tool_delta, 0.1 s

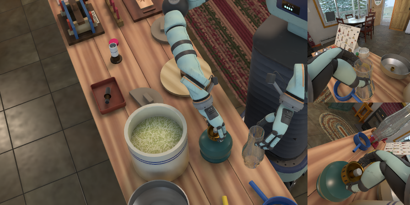R 77 1239 764, -1 100 1, 52 1 -86, 51, tips 13 8 104, 18 72 105, 3 71 105. L 182 1053 624, -64 77 2, 2 -1 100, 36, tips 13 -14 105, 18 -63 105, 3 -62 106. Base. Camera 1367, -8 81 58, 99 10 0

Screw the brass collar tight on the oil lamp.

R501500502500501548484t501515498i499488499m500494500 L500500499500500500485t501488498i500508499m501504499 B500500500
